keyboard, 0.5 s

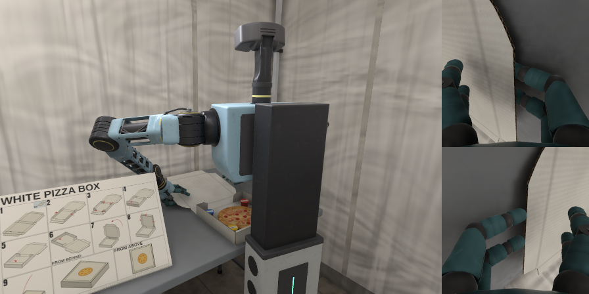R 74 513 1339, -58 79 -20, -59 -58 -56, 49, tips 19 5 124, 19 71 129, -19 71 129, -19 5 121. L -216 535 1132, 34 81 48, -75 54 -38, 49, tips 18 -5 124, 19 -70 129, -19 -71 129, -19 -2 123. Base. Camera 548, 0 23 97, 100 -1 0

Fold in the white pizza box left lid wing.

R> d1 f9 w1 L> ring 0 -6 -2
